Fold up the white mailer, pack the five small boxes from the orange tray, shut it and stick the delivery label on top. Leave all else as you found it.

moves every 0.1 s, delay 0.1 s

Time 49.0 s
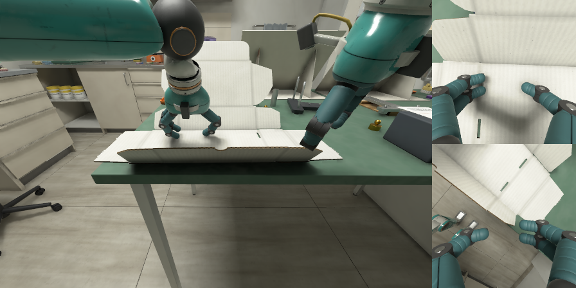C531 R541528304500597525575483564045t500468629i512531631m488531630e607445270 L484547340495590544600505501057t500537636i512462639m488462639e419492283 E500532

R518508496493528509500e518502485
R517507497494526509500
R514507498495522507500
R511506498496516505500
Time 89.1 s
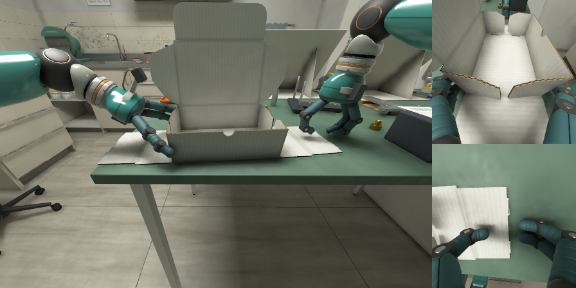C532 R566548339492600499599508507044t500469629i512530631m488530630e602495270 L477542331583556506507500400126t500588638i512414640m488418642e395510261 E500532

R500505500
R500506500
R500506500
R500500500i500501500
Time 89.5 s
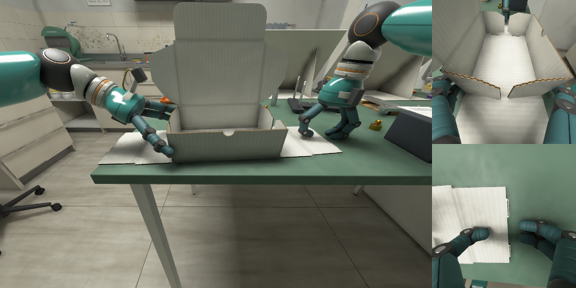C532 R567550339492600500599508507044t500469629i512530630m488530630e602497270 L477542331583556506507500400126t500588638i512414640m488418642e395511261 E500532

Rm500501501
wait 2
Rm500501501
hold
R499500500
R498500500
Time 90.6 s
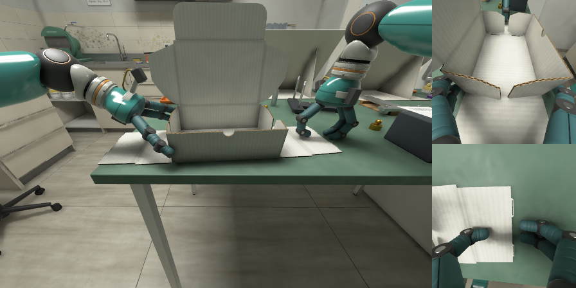C532 R565550339492600500599508507045t500469629i512531630m488531631e601497270 L477542331583556506507500400126t500588638i512414640m488418642e395511261 E500532

R495501500
R495501500
R495500500
Rm500500501
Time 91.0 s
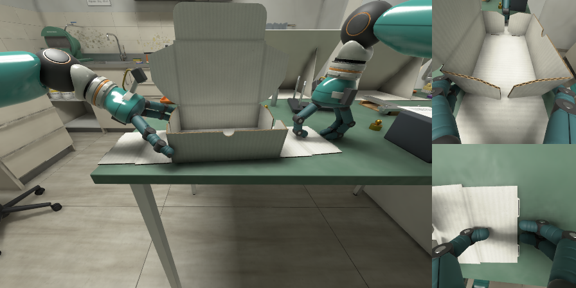C532 R563550339492600499599508507045t500469629i512531630m488531630e600497271 L477542331583556506507500400126t500588638i512414640m488418642e395511261 E500532

hold
hold
R499501500m500499500
R497501500
R495501499
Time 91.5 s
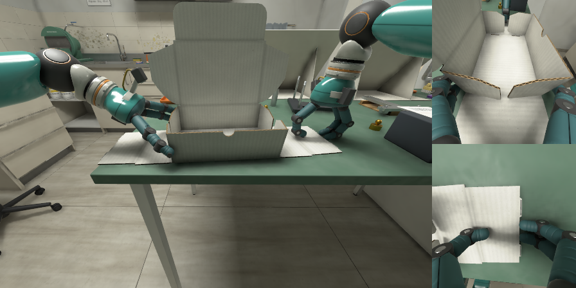C532 R562550339492600500599508507045t500469629i512531630m488531631e600497271 L477542331583556506507500400126t500588638i512414640m488418642e395511261 E500532

R494501499
R495501499i500499500m500498500
R496501500
hold
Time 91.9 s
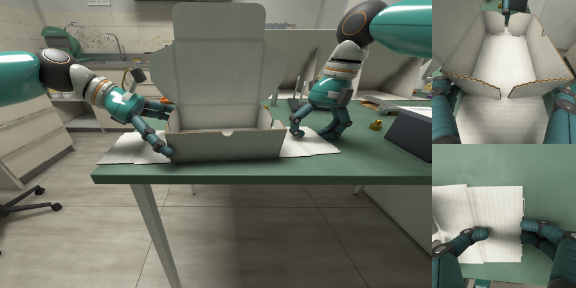C532 R561550338493600500599507507047t500469629i512532631m488533631e600497271 L477542331583556506507500400126t500589637i512414640m488418642e395510261 E500532

Ri500497500m500496500
hold
Rm500495500
R496501500i500496500
hold
R495501500m500494499
hold
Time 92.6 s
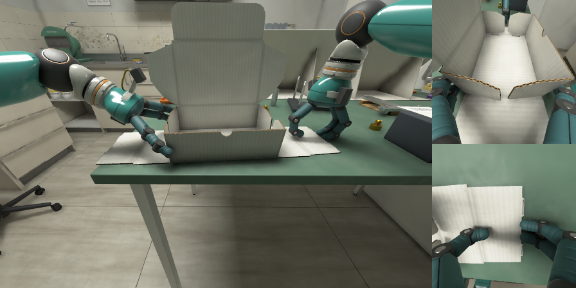C532 R560550338493600500599507507046t500469629i512532631m488532631e599497272 L476542331583556506507500400126t500589637i512414640m488418642e395510260 E500532

R496502499i500496499
hold
Ri500495499m500493498
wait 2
R496501500
R495501500
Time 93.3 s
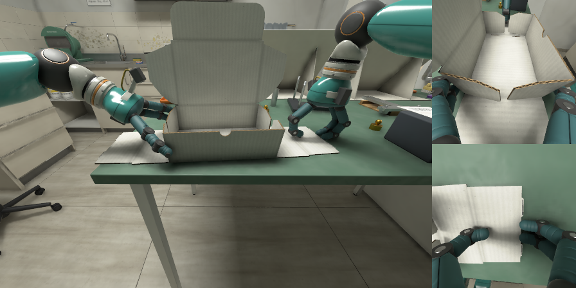C532 R560550338493600500599507507045t500469629i512531631m488531630e599497272 L476542331583556506507500400126t500589637i512414639m488417642e395510260 E500532

hold
Ri500495499m500493499
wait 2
L505500500500500500500
L506500500500499500500
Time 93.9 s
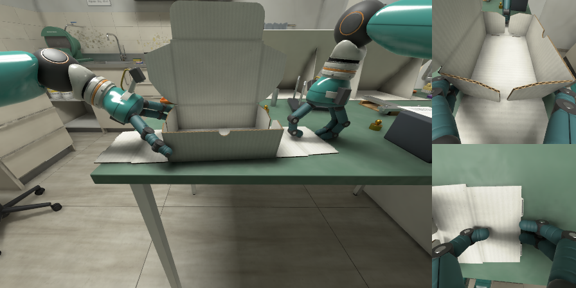C532 R560550338493600500599507507045t500469629i512531631m488531631e599497272 L476542331583556506508500400126t500589637i512414639m488417641e395510260 E500532

L507500499500498500500
L508501499500498500500
hold
hold
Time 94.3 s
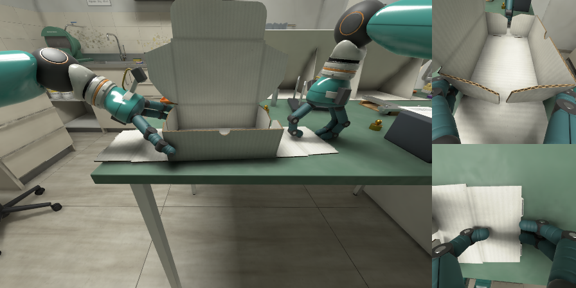C532 R560550338493600500599507507045t500469629i512531631m488531631e599497272 L477542332582556509511501401126t500590637i512413639m488416641e395511260 E500532

R496498499500499502500
R497493499
R495489500
R493486500
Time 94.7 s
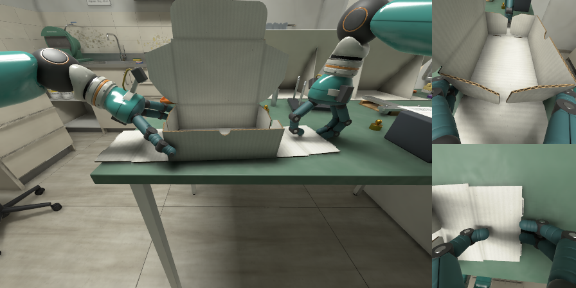C532 R560548338492600499599508508045t500469629i512531631m488531631e600497271 L477542332582556509511500401126t500590637i512413639m488416641e395511260 E500532

R490484499m500493498
R488483499
R486484499
R484485499
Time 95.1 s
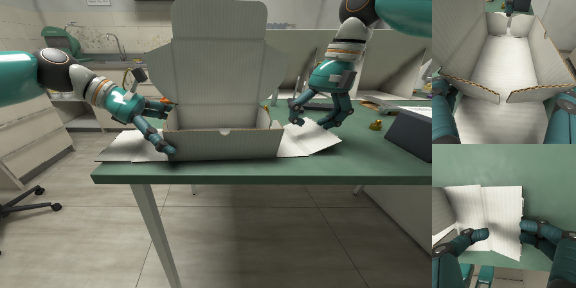C532 R558541338492600500599508508045t500469629i512531631m488531631e599495273 L477542332582556509511500401126t500590637i512413639m488416641e395511260 E500532

R482487499i500494498
R482490499500500502500
R487495499m500493498
Rm500494499
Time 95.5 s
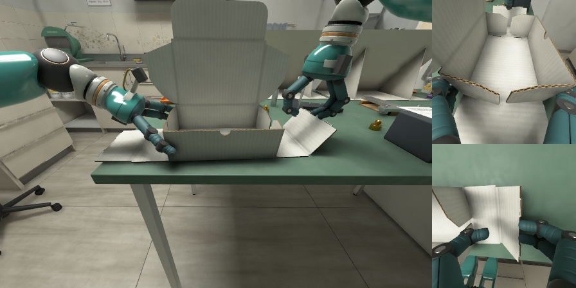C532 R552535338491600500599509508043t500469629i512529629m488529629e597492275 L477542332582556509511500401126t500590637i512413639m488416641e395511260 E500532

Ri500498500
Rm500497501
Ri500501501m500498501
R504497500i500501502m500499502
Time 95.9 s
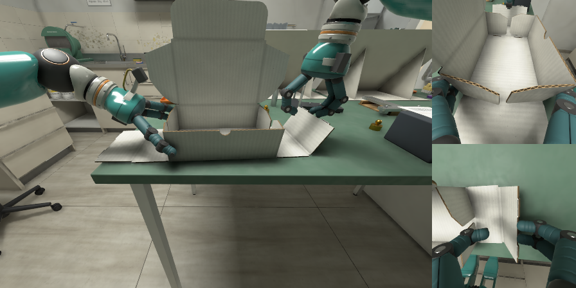C532 R552535338491600500599509508041t500469629i512527629m488527628e597492275 L477542332582556509511500401126t500590637i512413639m488416641e395511260 E500532

R511490501500500502500i500502502m500500502
R523493503500500503500i500502501m500502501
R530504503500500503500i500502500m500504500
R527519502500500503500i500502500m500504500
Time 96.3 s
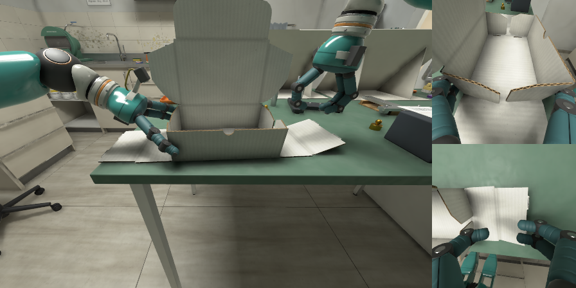C532 R556532338489599500599511508042t500469629i512528630m488527630e600491274 L479542331582556509510500401126t500588637i512414640m488417641e395511260 E500532

R519528502
R511532501500500501500
R503532500
R495524499
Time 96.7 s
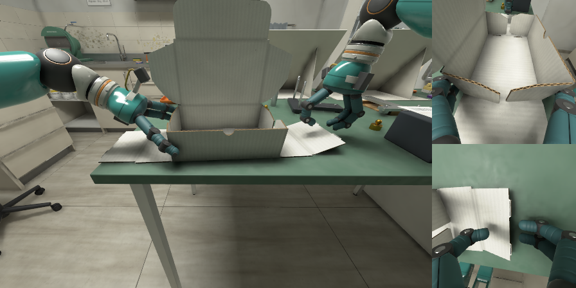C532 R565544339485599499599515508044t500469629i512530630m488530630e603495270 L479542331582556509510500401126t500588637i512414640m488417641e395511260 E500532

R489511499
R484504499500500500500
R480501499500500501500e493500504
R478500498
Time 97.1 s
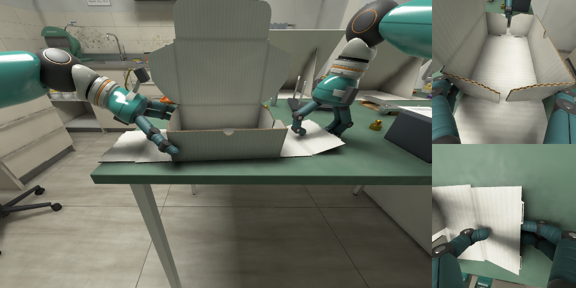C532 R560549338485599499599515508044t500469629i512530630m488531630e601499270 L478542331582556509510500401126t500588637i512414640m488417641e395511260 E500532

R478499498500500501500
R477499498499500502500
R476498498499500503500
R479496498500500505500
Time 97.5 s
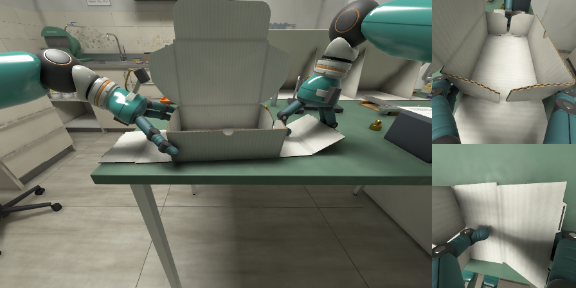C532 R550549338483598499598517508045t500469629i512531630m488531630e597499272 L478542331582556509511500401126t500588637i512414640m488417641e395511260 E500532

R483495499500500507500
R485492499500500510500m500497500
R486487499501500512500i500494499
R487484498503501513500i500493499m500493499
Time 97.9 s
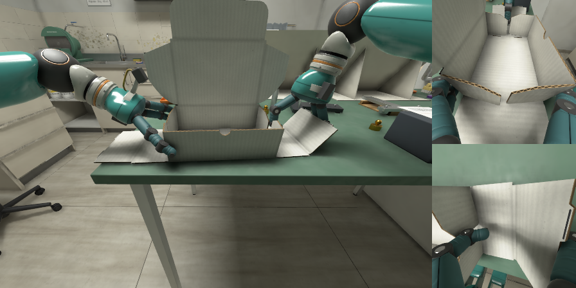C532 R544545337472596499596528507049t500469629i512535631m488535631e596501272 L477542331582556509510500401126t500590637i512414639m488417641e395511260 E500532

R487483498506502512500i500493499m500493499
R484483496511504509500i500493499m500492499
R480484493514506505500i500493499
R478486492514506499500
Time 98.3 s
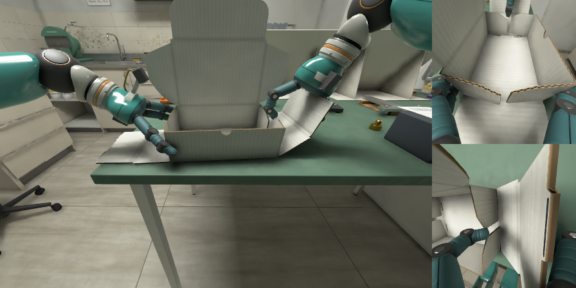C532 R538538336459590512591541507044t500469629i512530631m488529630e600504268 L478542331583556509510500401126t500589637i512414639m488417641e395511260 E500532

R475489492512504495500m500499500
R473493494510503492500i500497499m500501500e492497508
R473497496507502491500
R482499498504501493500
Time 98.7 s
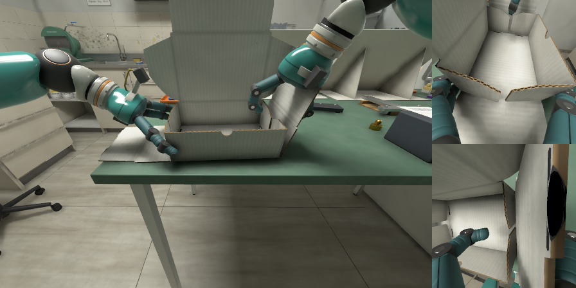C532 R529534334467590528594533507044t500469629i512529631m488530631e600505267 L478542331582556509510501401126t500589637i512415640m488416641e395511260 E500532

R492500500i500498499m500498499
hold
hold
R512499499499499503500m500496499
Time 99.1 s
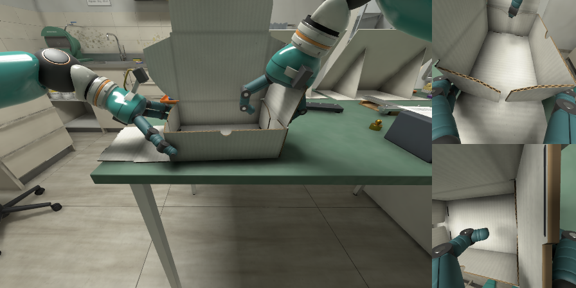C532 R525534334473591532596526507046t500469629i512531631m488533631e597504270 L478542331582556509510501401126t500589637i512415640m488416641e395511260 E500532

R525499499497499505500
R536500501496499503500m500496499 L502500500499499500500
R538497503496498501500i500498499m500498499
R535483504497499498500i500501500m500501500
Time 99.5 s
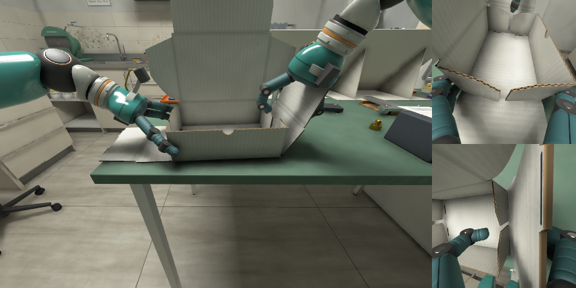C532 R536533334468591527595531507043t500469629i512528630m488529630e603504266 L479542331583556509510500401126t500589637i512415640m488417641e395511260 E500532

R530469505498500495500
R533467509498500493500i500502501m500502501
R539476512498499492500
R545490511498499493500
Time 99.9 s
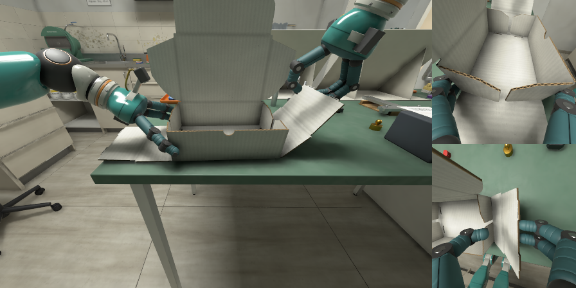C532 R551522337474594523597524508044t500469629i512529630m488530630e608495266 L479542331582556509511500401126t500588637i512415640m488417641e395511260 E500532

R547502507498500494500i500501500
R549509505498500495500
R546513504499500496500e514494488
R533525503500500497500
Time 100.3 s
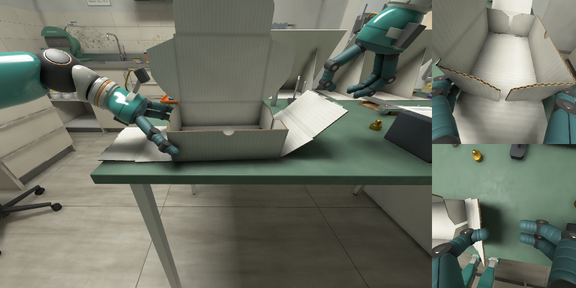C532 R572523340482596520598517508045t500469629i512530631m488530631e613490264 L479542331582556509511500401126t500588637i512415640m488417641e395511260 E500532

R519536501500500498500
R507540500
R502533500
R500520500
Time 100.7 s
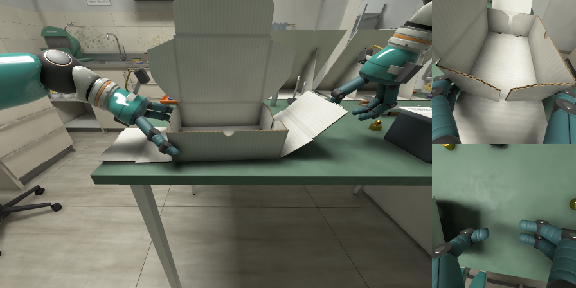C532 R579538340484597520599515508045t500469629i512530631m488530631e616494259 L479542331582556509511500401126t500588637i512415640m488417641e395511260 E500532

hold
hold
hold
L500502501498500500500
R497499500 L500503501497500500500
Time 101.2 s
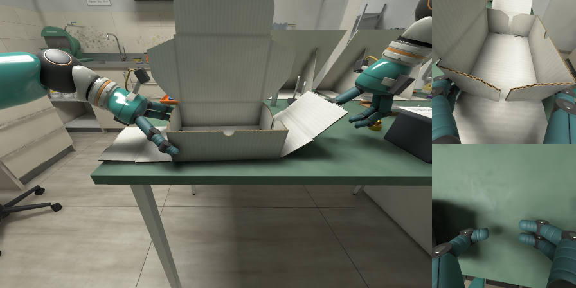C532 R580541341484597520599515508045t500469629i512530631m488530631e615496259 L479542331582556509511500401126t500588637i512415640m488417641e395511260 E500532

R486495498 L500503501496500500500
R473490496499501500500 L500503501496500500500
R467487497500501502500 L500501501
R467486498501501504500
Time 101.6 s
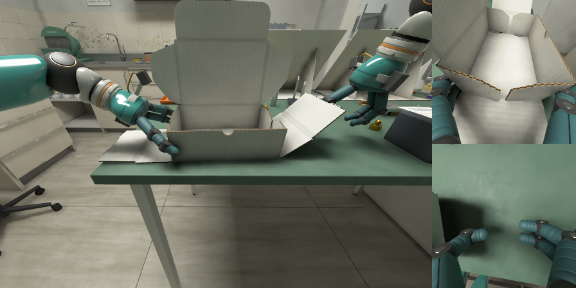C532 R573539340484597520599515507045t500469629i512530631m488530631e614496260 L478543332582556506511494401126t500588637i512415640m488417641e397511261 E500532

R467486498502501507500
R467489498503501510500
R468494500504501512500
R468497502504501513500t500499500e496511499
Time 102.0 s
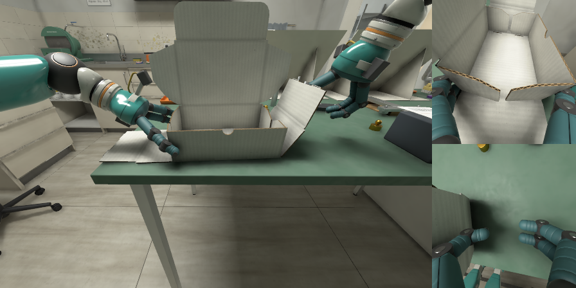C532 R559533339475594523597524506044t500469629i512530631m488530631e611498262 L478543332582556505511494401126t500588637i512415640m488417641e397511261 E500532

R471498503505502512500
R473500503505502511500
R475498503505502509500t500499501
R477498502505503508500
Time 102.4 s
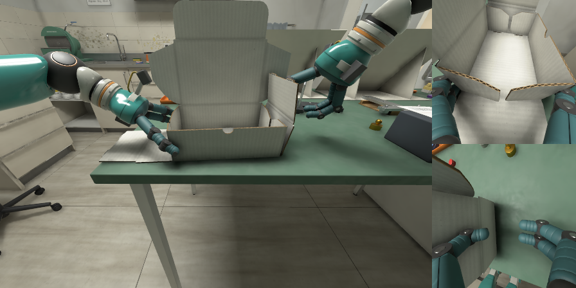C532 R546532340460586530591541506045t500469629i512530631m488530631e608503261 L478543332582556506511494401126t500588637i512415640m488417641e397511262 E500532

R478498501506503507500
R478499502506503507500
R480503503507504505500
R484508505508505503500t500500501i500499500m500499500
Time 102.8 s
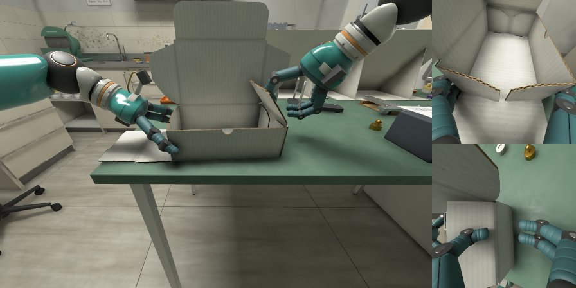C532 R536531341452578539586550506045t500469630i512530631m488530631e606509260 L478543332582556506511494401126t500588637i512415640m488417641e397511261 E500532

R485511505509505502500t500499501
R487513506509505500500
R489513506509505496500
R493512506509505493500t500502501i500497500m500497500
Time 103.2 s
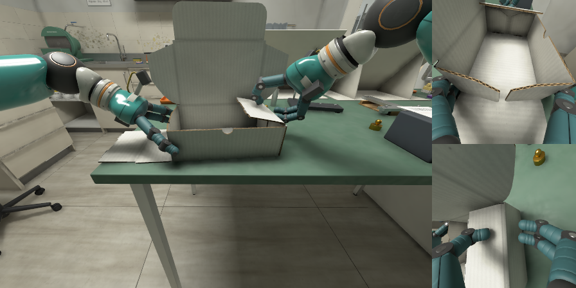C532 R529534344453571553585553506043t500470629i512530631m488530631e603515257 L478543332582556506512494401126t500588638i512414639m488416641e397511261 E500532

R495511505510505492500t500503499i500498499m500498499
R497510505509504490500t500504499i500497499m500497499
R498509505508503488500t500504499e492502504
R499508506507503487500m500496499e493499506
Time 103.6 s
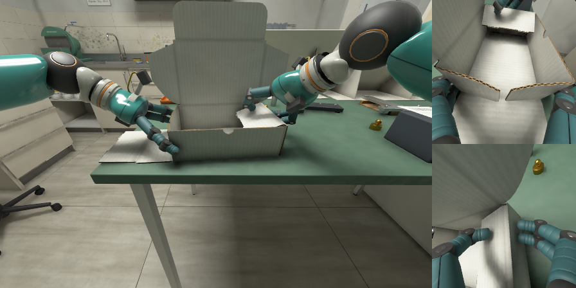C532 R527537347463567564590544506041t500471629i512528630m488529630e599519257 L478543332582556506511494401126t500588638i512414640m488416641e397511261 E500532

R500508505505502487500i500499500
R501507504504501488500i500498500m500496500
R503505504503501489500t500502500m500496500
R504505503502501490500t500503500i500497500m500496500
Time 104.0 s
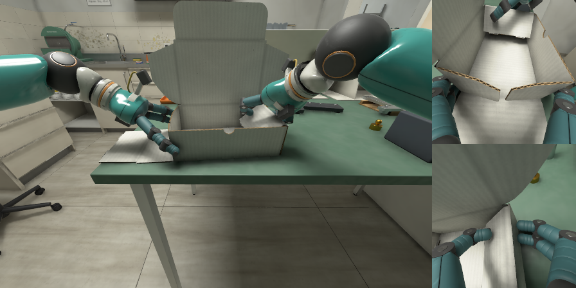C532 R527540349478566572597524507036t500473628i512526630m488527630e596519259 L478543332582556506511494401126t500588638i512414640m488416641e397511261 E500532

R504505503501500491500t500504499i500497499m500496499
R504505502501500492500t500505499i500497499m500496499
R505504502500501492500t500505499i500496499m500496499
R505504501500501492500t500505499m500496499
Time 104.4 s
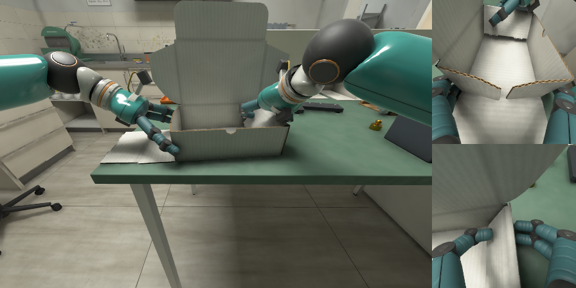C532 R528541350487566574599512507031t500475628i512523629m488523629e595518261 L479543332582556506511494401126t500588638i512415640m488417641e397511262 E500532

R505504501500500493500t500505499i500496499m500496499
R505503500500500494500t500505499i500496499m500495499
R504502500t500506499i500496499m500495499
R501501500500500498500t500506499i500495499m500495499
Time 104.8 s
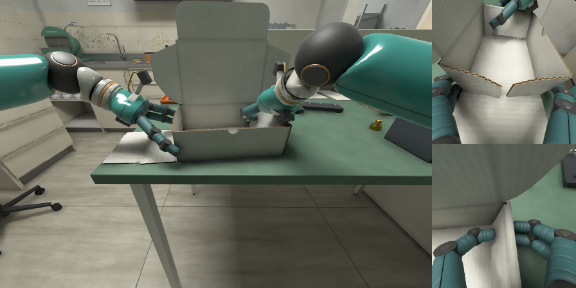C532 R530542350494567574600501507023t500480627i512519628m488520628e594517262 L479543332582556505511494401126t500587638i512416640m488418642e397511262 E500532

Rt500506499i500495499m500495500
Rt500506498i500494499m500494499
Rt500507498i500494498
Rt500508497i500493498m500493498
Ri500492497m500492498
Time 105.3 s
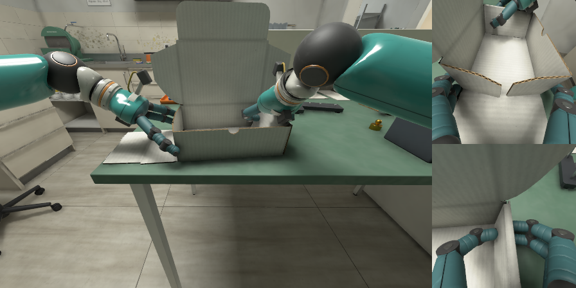C532 R531542350495567574600500507018t500483628i512517629m488517629e594517262 L478543332582556505511494401126t500587638i512416641m488418642e397511262 E500532

Rt500510496i500491496m500491497 L500499499
Rt500511495i500490496m500490497
Ri500489495m500490496
Rt500512494m500489496
hold
